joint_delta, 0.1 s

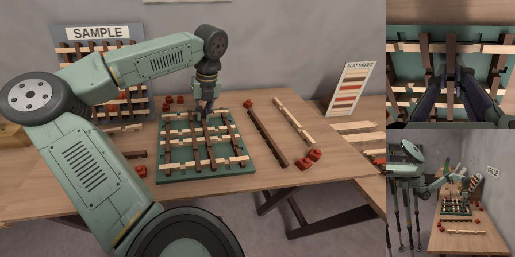R joints -47 112 75 111 64 97 -69, 634 -95 51, -1 3 -100, 0 -100 -3, 13. Torso joints 507. Base. Head -7 47. Camera 235 -10 417, 68 -8 -73, -12 -99 0

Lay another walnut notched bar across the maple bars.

R498494507511511490499493 B500500500 E499500
